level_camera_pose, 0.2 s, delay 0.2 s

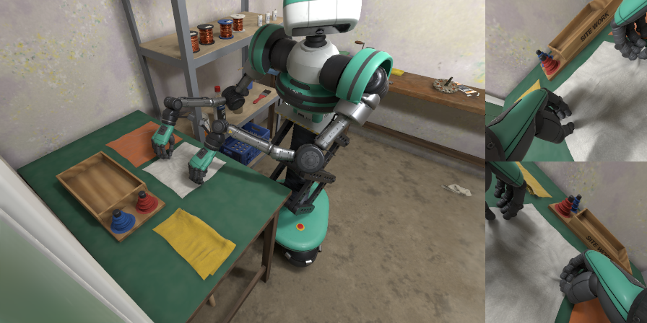R -327 694 789, -1 100 0, -47 0 -89, 1, tips 16 42 121, 21 57 124, 4 59 124, -13 57 122, -27 59 110. L -173 694 662, 0 100 -1, 75 1 67, 13, tips 16 -35 124, 21 -61 125, 4 -65 125, -12 -64 122, -28 -66 109. Base. Camera 1488, -1 68 73, 100 1 0
R418674447499600500453500411001t500500500i500500500m500500500r500500500l500500500 L457673415500600499575501567013t500500500i500500500m500500500r500500500l500500500 B500500500

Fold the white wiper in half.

R418671447500600501453501412007t499494502i500501501m500499499r500497500l500498500 L457671416500600499574501567022t500507500i500495501r500499500l500499500
